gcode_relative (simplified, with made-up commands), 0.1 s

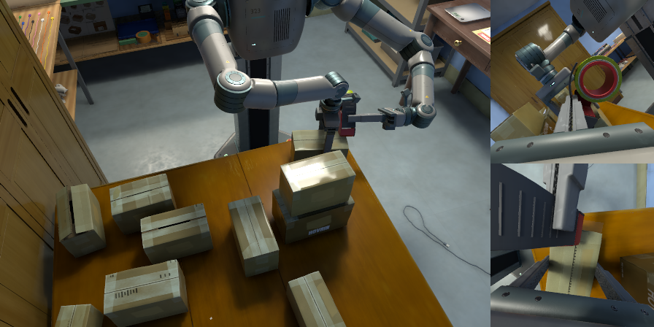R 484 107 109, 0 0 -100, 97 -23 0, 104. L 479 198 198, -23 -97 1, -82 19 -53, 3. Base. Camera 1307 -359 1085, -63 12 -77, 24 97 -4

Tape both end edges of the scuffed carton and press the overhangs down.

T1 G91 G1 X0.0 Y0.0 Z0.0 A0.0 B0.0 C0.0 S101.0
T2 G91 G1 X-5.0 Y1.3 Z0.0 A0.0 B0.0 C0.0 S0.0
